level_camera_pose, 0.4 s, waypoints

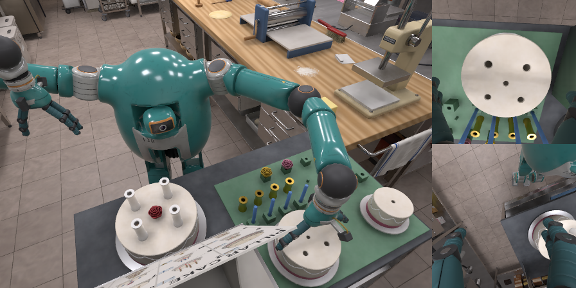R -490 489 558, 0 100 0, 100 0 8, 126, tips 0 -75 146, 12 74 147, -12 74 147. L 241 669 321, 1 100 0, -92 1 -40, 126, tips 0 102 126, 12 -102 129, -12 -102 129. Base. Camera 786, -2 71 71, 100 2 0
R378622389500600500600500508126t500500500i500500500m500500500 L560667330501600500408501460126t500500500i500500500m500500500 B500500500

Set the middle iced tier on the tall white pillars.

L559672330501600500408501460126i500499499
